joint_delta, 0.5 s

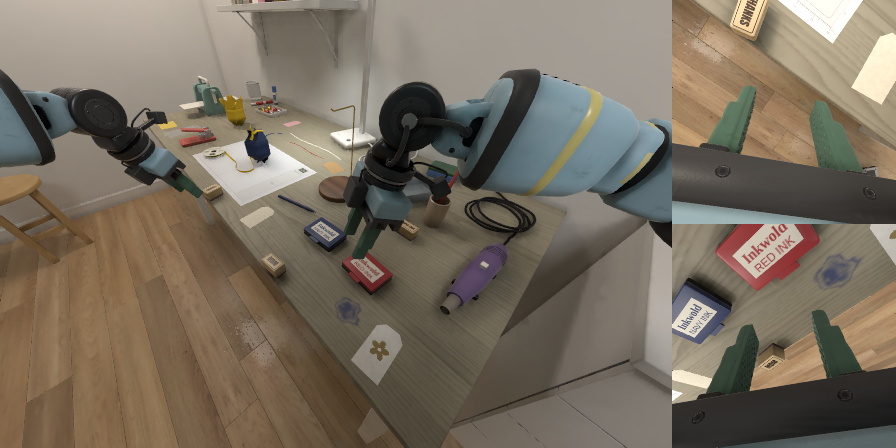R joints 136 23 -88 94 -72 82 -33, 515 -16 112, -8 27 -96, -97 -26 1, 48. L joints -22 133 47 76 118 -55 -5, 680 382 94, 36 -15 -92, -38 -93 0, 48. Torso joints 242. Camera 246 4 397, 73 4 -68, 5 -100 0

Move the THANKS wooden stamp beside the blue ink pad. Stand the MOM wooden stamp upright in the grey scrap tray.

R486450474530415382788500 L377524588332580523290500
